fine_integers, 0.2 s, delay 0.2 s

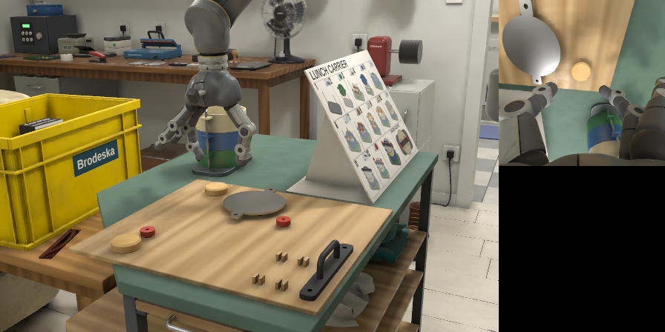R 684 102 93, 0 0 -100, 100 8 0, 77, tips 0 -57 176, 30 125 157, 0 42 178, -30 125 157. Base. Camera 59 1044 415, 48 -83 -30, -87 -50 -2
68420,10249,9338,-21323,-23063,24,7651,0,-5739,17586,3034,12488,15678,0,4243,17786,-3034,12483,15685,0,0,0

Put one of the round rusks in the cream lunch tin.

68177,10458,7771,-21321,-23077,-52,5785,0,-4497,17587,3034,12436,15727,0,3654,17788,-3034,12425,15726,-1,1,-1
